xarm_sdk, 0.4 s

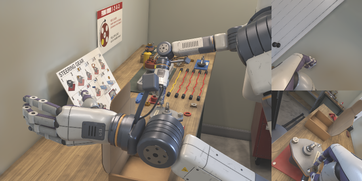R 533 -290 127, 0 0 -100, -25 97 0, 5, tips 15 33 124, 15 61 125, 7 45 63, -10 42 56, -22 42 51. L 400 467 458, 91 -40 3, -40 -91 -9, 96, tips 15 12 123, 21 -106 124, 4 -106 125, -13 -107 122, -28 -104 102. Base. Camera -19 886 725, 46 -79 -39, -86 -51 2
right.set_servo_cartesian([533.0, -290.4, 126.5, -179.9, 0.1, -165.8])
right.set_gripper_position(48)
right.move_thumb(15.3, 32.5, 123.7)
right.move_index(15.4, 61.3, 125.0)
right.move_middle(6.8, 44.6, 62.9)
right.move_ring(-10.4, 42.2, 56.1)
right.move_little(-21.9, 41.8, 50.7)
left.set_servo_cartesian([399.6, 466.8, 457.8, -72.1, -84.6, -131.6])
left.set_gripper_position(850)
left.move_thumb(15.0, 12.0, 123.1)
left.move_index(21.1, -105.6, 124.2)
left.move_middle(4.0, -106.2, 125.3)
left.move_ring(-12.6, -106.9, 121.5)
left.move_little(-28.2, -104.4, 102.2)
base.move(0.0, 0.0, 0.0)

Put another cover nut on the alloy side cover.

right.set_servo_cartesian([532.1, -289.8, 110.8, -179.9, 0.1, -171.2])
right.set_gripper_position(0)
right.move_thumb(16.4, 49.5, 117.8)
right.move_index(18.4, 44.3, 119.0)
right.move_middle(6.8, 45.4, 62.9)
right.move_ring(-10.4, 43.0, 55.3)
right.move_little(-21.5, 41.9, 50.5)
left.set_servo_cartesian([399.6, 466.6, 457.9, -72.1, -84.6, -131.6])
base.move(-0.3, 0.0, 0.0)
